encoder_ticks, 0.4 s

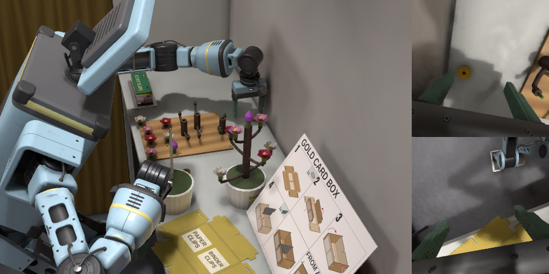R joints 93 74 -56 144 100 -103 70, 289 -296 79, -20 0 -98, 0 100 0, 110. L joints 106 36 -63 67 71 -100 127, 639 319 44, 0 0 -100, -98 -19 0, 83. Torso joints 326. Base. Camera 390 -1347 1183, 5 80 -60, 100 -6 0
3102,2889,1405,3683,3186,872,2841,110,3254,2461,1328,2811,2858,913,3490,83,326,0,0,2048

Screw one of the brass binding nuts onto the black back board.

3102,2889,1405,3683,3185,872,2841,110,3249,2462,1329,2808,2856,920,3486,83,326,0,0,2048
